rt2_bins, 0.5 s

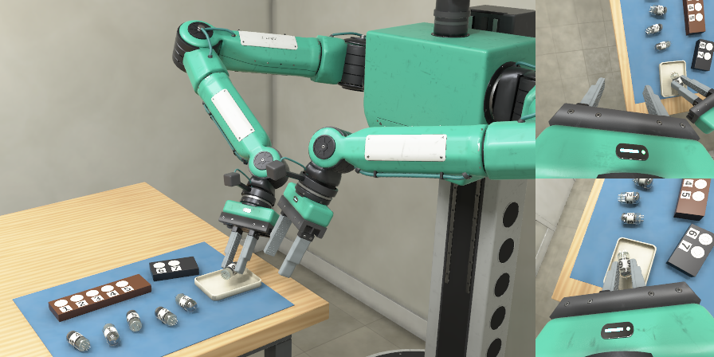R 606 -47 42, 62 24 -75, 35 -94 -1, 20. L 627 118 130, 44 -17 -88, -36 -93 0, 72. Camera 1298 940 680, -58 -73 -36, -78 62 -1

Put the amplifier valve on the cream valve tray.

0 128 128 127 126 127 128 255 128 128 128 128 128 128 89
